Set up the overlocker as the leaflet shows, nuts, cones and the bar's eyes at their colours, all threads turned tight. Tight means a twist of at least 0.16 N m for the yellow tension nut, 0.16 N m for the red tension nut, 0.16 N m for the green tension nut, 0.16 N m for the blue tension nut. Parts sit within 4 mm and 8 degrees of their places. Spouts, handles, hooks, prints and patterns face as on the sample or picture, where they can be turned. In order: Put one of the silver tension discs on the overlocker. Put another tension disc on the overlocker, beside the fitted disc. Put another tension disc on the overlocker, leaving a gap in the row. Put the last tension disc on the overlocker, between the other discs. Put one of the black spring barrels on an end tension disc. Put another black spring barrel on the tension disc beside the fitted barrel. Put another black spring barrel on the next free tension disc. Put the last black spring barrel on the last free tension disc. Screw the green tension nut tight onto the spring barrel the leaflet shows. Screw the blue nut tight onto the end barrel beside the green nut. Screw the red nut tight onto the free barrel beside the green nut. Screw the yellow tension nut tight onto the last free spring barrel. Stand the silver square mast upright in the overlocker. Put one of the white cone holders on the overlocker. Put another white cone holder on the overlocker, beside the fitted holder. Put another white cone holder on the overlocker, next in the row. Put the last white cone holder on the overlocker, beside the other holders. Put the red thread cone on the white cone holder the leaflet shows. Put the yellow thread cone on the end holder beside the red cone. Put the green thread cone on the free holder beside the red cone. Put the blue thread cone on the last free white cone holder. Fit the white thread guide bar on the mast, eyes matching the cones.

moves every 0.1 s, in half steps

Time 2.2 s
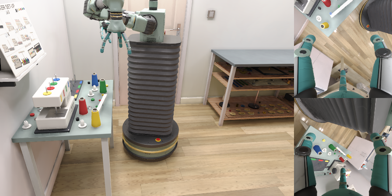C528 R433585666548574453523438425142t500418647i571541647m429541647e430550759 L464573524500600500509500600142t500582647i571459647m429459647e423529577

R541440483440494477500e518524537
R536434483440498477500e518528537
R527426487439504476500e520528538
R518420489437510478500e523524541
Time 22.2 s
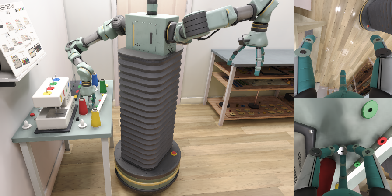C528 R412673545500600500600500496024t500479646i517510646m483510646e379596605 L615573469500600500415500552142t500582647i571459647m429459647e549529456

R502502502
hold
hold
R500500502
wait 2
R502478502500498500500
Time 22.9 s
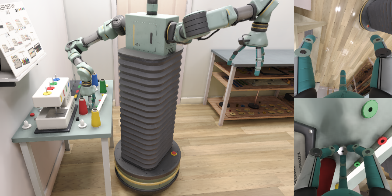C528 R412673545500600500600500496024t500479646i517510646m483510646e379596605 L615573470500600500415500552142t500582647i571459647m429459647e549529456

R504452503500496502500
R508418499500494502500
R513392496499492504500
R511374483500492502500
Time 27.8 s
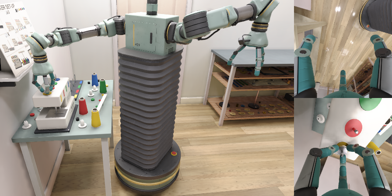C528 R377619489500600500600500505024t500479646i517509647m483509647e380568559 L615573469500600500415500552142t500582647i571459647m429459647e549529456

R499512504
R501512504
R499496504
R500496502
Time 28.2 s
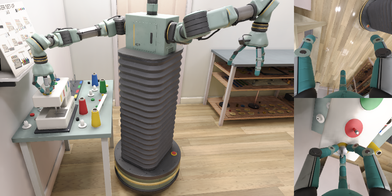C528 R377620489500600500600500505023t500479646i517509646m483509646e380568559 L615573470500600500415500552142t500582647i571459647m429459647e549529456

R500496502i494497498
hold
hold
hold
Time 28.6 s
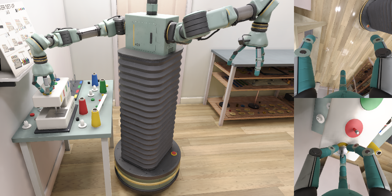C528 R377619489500600500600500505024t500479646i518509647m484509646e380568559 L615573469500600500415500552142t500582647i571459647m429459647e549529456

Rt500504499i496498499m503497499
Rt500501500i499499500m501499500
Rt500499500i501500500m499501500
Rt500497500i502501500m498501500
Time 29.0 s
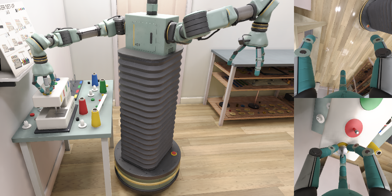C528 R377619489500600500600500505025t500478647i518510647m483510647e380568559 L615573469500600500415500552142t500582647i571459647m429459647e549529456

Rt500496499i504502499m497502499
Rt500495500i506503500m495503500
Rt500497500i504503500m495503500
hold
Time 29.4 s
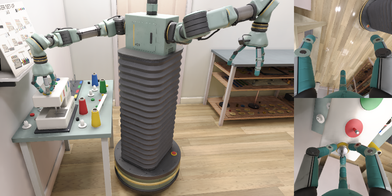C528 R377619489500600500600500505035t500473646i523512647m478512647e380568559 L615573469500600500415500552142t500582647i571459647m429459647e549529456

hold
hold
R499478504
R499458504
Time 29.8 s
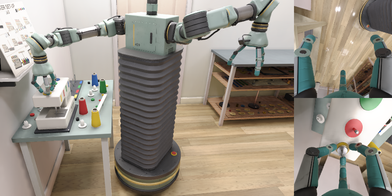C528 R377618489500600500600500505037t500473646i523513647m477513647e380568559 L615573469500600500415500552142t500582647i571459647m429459647e549529456

R499438504
R502436502
R502452502
hold
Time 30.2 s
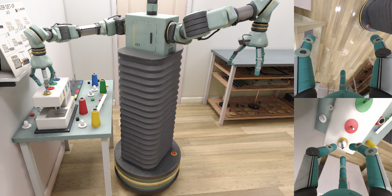C528 R377609489500600500600500505037t500473646i523513647m477513647e379562559 L615573470500600500415500552142t500582647i571459647m429459647e549529456

hold
hold
hold
R497494522500500502500t500504500i495498500m504498500
R494488544501500504500
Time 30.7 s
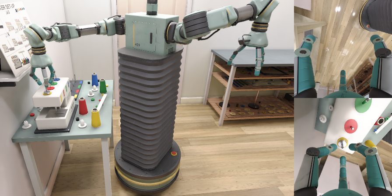C528 R377609490499600500600501505034t500475646i522512647m478513647e379561559 L615573469500600500415500552142t500582647i571459647m429459647e549529456

R487482573501502508500t500504500i495497500m504498500
R484478595502502512500t500504500i495497500m504497500
R481480613502504514500t500504500i495497500m504497500
R480484622504504515500t500504500i495497500m504497500
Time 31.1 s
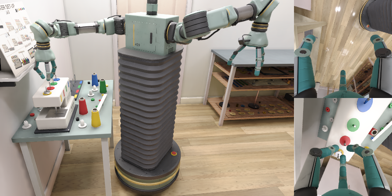C528 R374606505492600501600508504023t500480646i516509647m482510647e374558571 L615573470500600500415500552142t500582647i571459647m429459647e549529456

R477490628504504515500t500504501i495497500m505498500
R477496632504504515500t500504501i495497500m505498500
R475502630504504515500t500505500i495497500m505498500
R476510624504504515500t500506500i495497500m505497500
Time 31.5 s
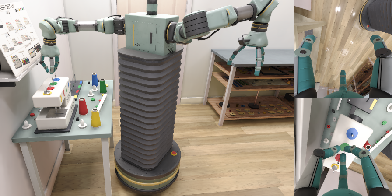C528 R370606526484599503599516501012t500485647i511506647m488507647e369556591 L615573470500600500415500552142t500582647i571459647m429459647e549529456

R478516610502504512500t500506500i495497500m505497500
R480522598502502512500t500505500i495497500m505497500
R480530594503502510500t500506500i495497500m505497500
R478538596504502511500t500506499i496498499m505497499
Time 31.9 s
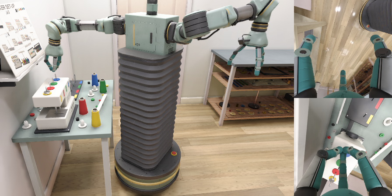C528 R366610542477597505597523500001t500491647i506504648m492504648e369558607 L615573470500600500415500552142t500582647i571459647m429459647e549529456

R475548599504504511500t500503499m502499499
R470556605504504513500t500505498i493496496m507496497
R464562608504504513500
R457566611504504513500t500505498m507496497
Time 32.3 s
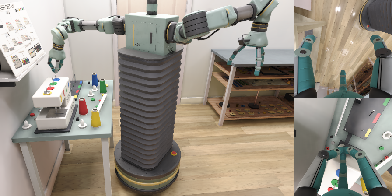C528 R361619559470595508595530499000t500492647i506503648m493504648e371560623 L615573470500600500415500552142t500582647i571459647m429459647e549529456

R453568612506504511500
R450568610506504511500
R448564608507504509500
R446562603505504509500
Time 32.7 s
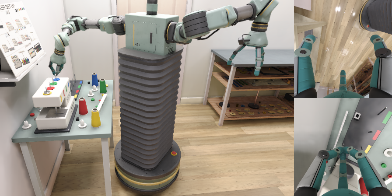C528 R352631577465593512594535498000t500492647i506503648m493504648e376559637 L615572470500600500415500552142t500582647i571459647m429459647e549529456

R442562603505504507500
R438564606505506507500
R434566608507506505500m506497496
R433566609507506507500m505497496
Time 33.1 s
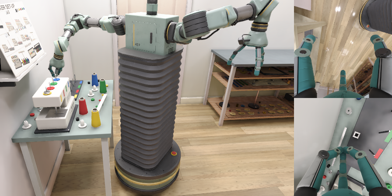C528 R342642594463591516592538496000t500492647i506503648m493504647e380556645 L615572470500600500415500552142t500582647i571459647m429459647e549529456

R431566609507504507500i494496496
R433566609505504507500t500504498
R432566607505504507500
R434568606507506507500
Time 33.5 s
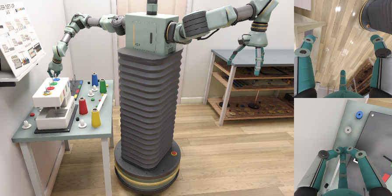C528 R330653612460589520591542495000t500492647i506503647m493504647e381556648 L615572470500600500415500552142t500582647i571459647m429459647e549529456

R439572596507506507500
R447572583507504507500
R465562560505504507500
R481548536
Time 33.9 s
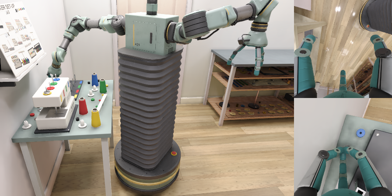C528 R321665625457587525589545494000t500492647i506503647m493504647e379560645 L614572470500600500415500552142t500582647i571459647m429459647e549529456

R494528515t500503497
Ri494497496
Rt500503498
Ri495497497
hold
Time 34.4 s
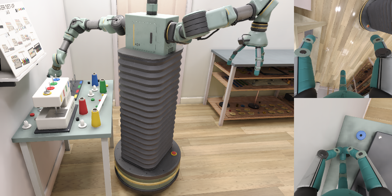C528 R321668626457587525589546494000t500492647i506503647m493503647e379563643 L614572470500600500415500552142t500582647i571459647m429459647e549529456

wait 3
R502496498
hold
Rm505497497
hold
hold
R504498501m504497498
R508502501
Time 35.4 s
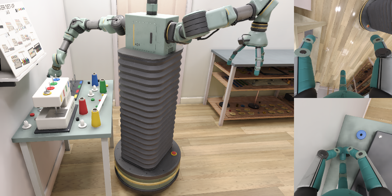C528 R321668626457587525589546494000t500492647i506503647m493503647e379563643 L615572470500600500415500552142t500582647i571459647m429459647e549529456

R510506501
R510508501
R508510501
R506510501t500503498
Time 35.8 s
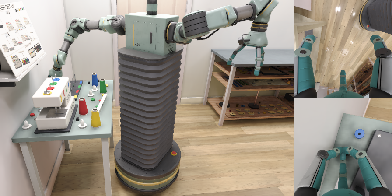C528 R322670626457587525589546494000t500492647i506503647m493503647e379563643 L615572470500600500415500552142t500582647i571459647m429459647e549529456

R504512501
R504512501
R502510500
R502496500m504498498
